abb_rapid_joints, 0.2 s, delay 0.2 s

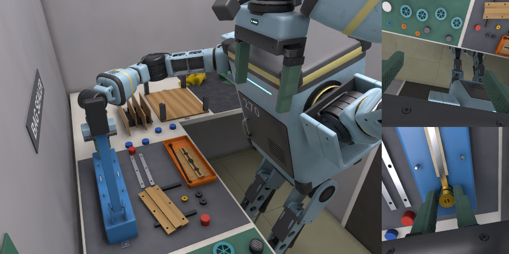R joints 100 33 -86 71 82 -87 -53, 593 -243 925, 0 -1 -100, 100 2 0, 23. L joints 170 51 -105 100 134 -116 54, 334 289 1344, 0 0 -100, 0 -100 0, 110. Torso joints 465. Base. Camera 592 634 1529, -31 -79 -53, -93 37 -1
T_ROB_R: MoveAbsJ [99.6,33.0,-86.2,71.4,82.4,-86.5,-52.9], vmax, fine, tool0;
T_ROB_R: g_MoveTo 23.3;
T_ROB_L: MoveAbsJ [170.0,51.5,-104.8,100.4,134.5,-115.5,54.3], vmax, fine, tool0;
T_ROB_L: g_MoveTo 110.0;
Set_torso [464.8];
Set_base [0.0,0.0,0.0];

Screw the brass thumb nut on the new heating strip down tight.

T_ROB_R: MoveAbsJ [99.4,34.8,-85.7,71.3,82.3,-86.4,-62.8], vmax, fine, tool0;
T_ROB_L: MoveAbsJ [170.0,51.4,-104.8,100.4,134.5,-115.5,54.4], vmax, fine, tool0;
Set_base [0.0,0.1,0.0];
